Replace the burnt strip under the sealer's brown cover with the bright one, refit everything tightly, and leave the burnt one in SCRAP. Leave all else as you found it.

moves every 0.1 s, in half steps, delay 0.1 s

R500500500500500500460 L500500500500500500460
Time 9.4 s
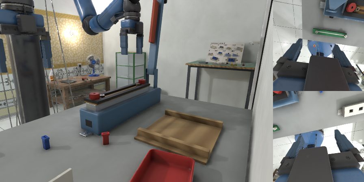C515 R431517364500600500441500419094e375480416 L496511445500600500441500419094e442477498

R493500514500504500460 L487502497500504500460
R482504537500508500460 L465508492500508500460
R468508563500514500460 L437516486500514500500
R455510587500522500473 L411522482500522500460
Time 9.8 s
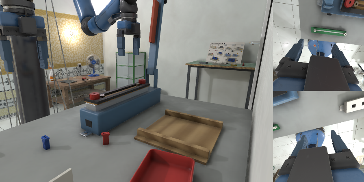C515 R429518369500600500437500422065e372482419 L491513444500600500437500422080e440478499

R450512600500526500500 L399524481500526500473
R449512603500524500500 L396524480500526500500
R449514603500524500500 L398526477500524500500
R450514602502526500500 L400528477499524502500
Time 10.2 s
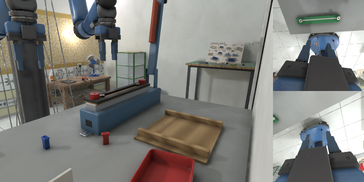C515 R418521391500600499424500435045e358487433 L469518439501600500423501436046e428483503

R457512588502522500500 L413524480499522502500
R467510568502516501500 L435516485500516500500
R481506540502510501500 L461510491500510500500
R493502514
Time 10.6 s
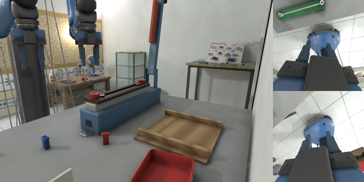C515 R409523409500600500415500447045e342488444 L451523435501600500415501447046e421485506

R500500502500500500500
L502500500
hold
R500500500 B502498502
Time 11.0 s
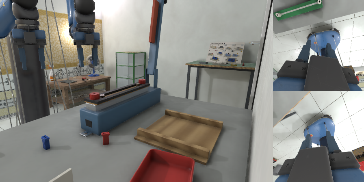C515 R409523410500600500415500448045e341488445 L451523435500600500415500448046e420485506

B506494508
B513487516
B520481524
B526476531
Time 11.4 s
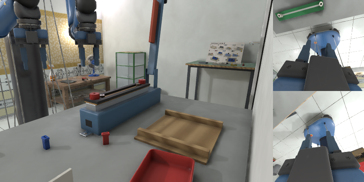C515 R412523407500600499416500445045e343488440 L453523434500600499416500445046e421485504

B530472537
B534468541
B537466545
B538465546
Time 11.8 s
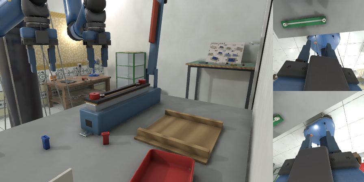C515 R427523394500600500424500435045e353488421 L465523425500600500424500436046e423485493

B538465547
B537466546
B536467544
B533469540
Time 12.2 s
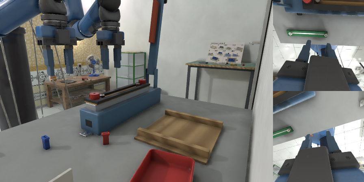C515 R447523381500600500434500425045e369488397 L479523418500600500434500425046e428485479

B528473535
B523479529
L497498505 B517484522
B511489514
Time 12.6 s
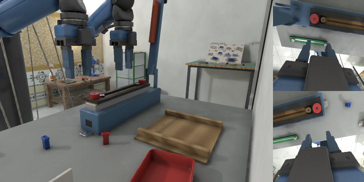C515 R462524374500600500442500419045e384488381 L490524414500600500442500419046e434485469

B505495506
hold
hold
hold
